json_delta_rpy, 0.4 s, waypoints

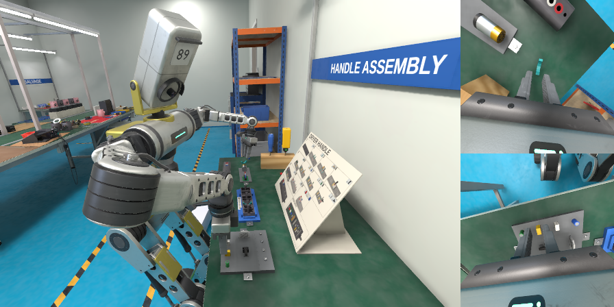R 305 -180 47, 0 0 -100, -25 97 0, 23. L 242 548 49, -15 -12 -98, -61 79 0, 22. Base. Camera 466 -655 524, -25 90 -35, 97 25 -4

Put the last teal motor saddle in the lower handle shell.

{"right": {"position": {"x": -0.1, "y": -0.1, "z": 0.1}}, "left": {"position": {"x": -0.2, "y": 2.2, "z": -25.8}, "rotation": {"roll": 0.1, "pitch": 0.0, "yaw": 0.4}}}
